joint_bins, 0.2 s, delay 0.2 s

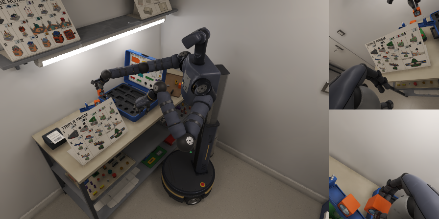R joints 72 19 -60 57 20 -96 79, 723 -266 259, 2 -9 -100, 57 -82 8, 24, tips 16 27 124, 24 66 125, 6 66 125, -10 43 56, -22 42 51. L joints 58 53 -31 133 70 -101 41, 438 202 388, 0 0 -100, -94 34 1, 21, tips 15 -29 125, 24 -65 125, 7 -65 125, -10 -41 66, -21 -39 60. Torso joints 840. Base. Camera 511 1147 1192, -16 -75 -64, -98 19 2

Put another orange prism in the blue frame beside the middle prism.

125 125 125 121 132 128 148 26 128 128 128 128 128 128 128 128 128 128 128 128 128 128 128 128 128 128 128 128 128 128 57 128 128 128 128 128 128 128 128 128 128 128 128 128 128 128 128 128 128 128
